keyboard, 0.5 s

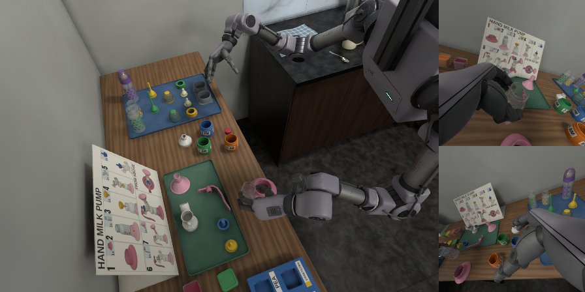R -33 660 869, 20 57 -80, -98 19 -10, 96, tips 15 -12 123, 26 105 124, 5 106 125, -16 106 122, -40 102 103. L 46 774 395, -42 56 72, 88 4 48, 47, tips 15 -15 124, 23 -76 126, 5 -79 126, -12 -43 55, -28 -41 51. Base. Camera 1733, -6 79 61, 100 7 0

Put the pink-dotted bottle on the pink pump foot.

L> d57 f14 w59 k1 e24 x15 thumb 0 2 0 index 0 -1 -1 middle 0 -1 0 little 0 1 1
